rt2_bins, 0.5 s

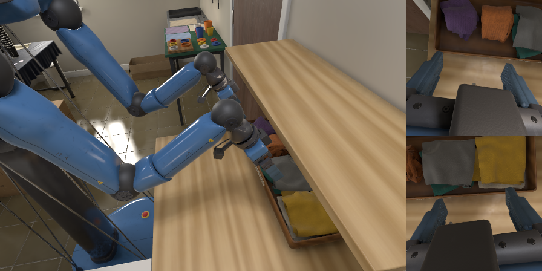R 627 -197 181, 53 -1 -85, 10 -99 7, 94. L 615 85 187, 52 -4 -86, -7 -100 0, 94. Base. Camera 418 -604 668, 6 76 -65, 99 -14 -8

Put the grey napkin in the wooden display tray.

0 129 126 132 141 134 109 0 131 124 129 129 131 140 0 128 128 128
